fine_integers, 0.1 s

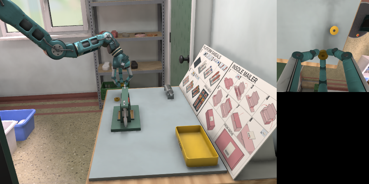R 553 238 985, 0 -1 -100, -94 33 0, 23, tips 0 -20 152, 17 10 152, -17 10 152. Base. Camera 650 -986 1413, -1 93 -37, 100 -1 -4
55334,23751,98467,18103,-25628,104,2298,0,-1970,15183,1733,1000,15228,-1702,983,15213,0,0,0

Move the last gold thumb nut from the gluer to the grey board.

52942,25984,94856,18117,-25647,70,801,0,-775,14672,140,4,14339,-118,92,14334,-5,0,-3
